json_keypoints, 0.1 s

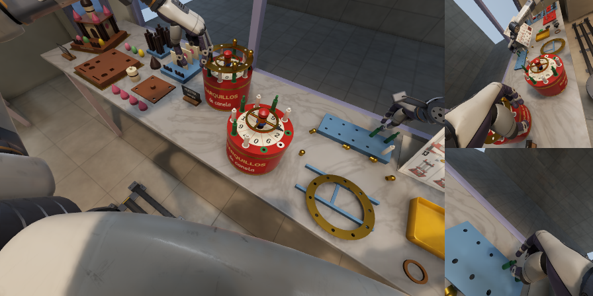R 650 -422 86, 7 -1 -100, 98 -17 7, 10, tips 15 29 125, 15 64 126, 7 44 74, -10 40 66, -22 39 60. L 546 218 275, 0 1 -100, -26 96 1, 33, tips 15 -22 125, 24 -71 126, 6 -71 125, -10 -40 66, -21 -39 60. Camera 117 18 548, 53 14 -84, 26 -97 0
{"right": {"points": [641.3, -420.5, 205.8, 635.1, -419.6, 85.0, 664.1, -424.7, 87.1], "thumb": [15.2, 29.4, 124.5], "index": [15.1, 64.2, 125.6], "middle": [6.6, 43.7, 74.3], "ring": [-10.1, 40.5, 66.1], "little": [-21.5, 38.7, 59.5]}, "left": {"points": [545.9, 217.1, 395.3, 538.9, 243.5, 275.4, 552.9, 191.9, 275.1], "thumb": [15.0, -22.5, 124.6], "index": [23.5, -71.2, 125.7], "middle": [6.3, -70.6, 125.5], "ring": [-9.6, -40.3, 65.8], "little": [-21.4, -38.6, 59.7]}}

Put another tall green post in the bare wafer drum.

{"right": {"points": [642.3, -420.0, 182.2, 636.9, -419.2, 61.5, 664.5, -424.1, 63.5], "thumb": [15.2, 32.0, 124.5], "index": [15.5, 61.1, 125.6], "middle": [6.2, 43.3, 74.1], "ring": [-10.1, 40.6, 66.1], "little": [-20.8, 38.8, 58.6]}, "left": {"points": [546.5, 217.1, 395.1, 539.4, 243.5, 275.3, 553.5, 192.0, 275.0], "thumb": [14.8, -22.6, 124.6], "index": [23.5, -71.1, 125.7], "middle": [6.4, -70.6, 125.5], "ring": [-9.6, -40.4, 65.7], "little": [-21.0, -39.1, 59.3]}}
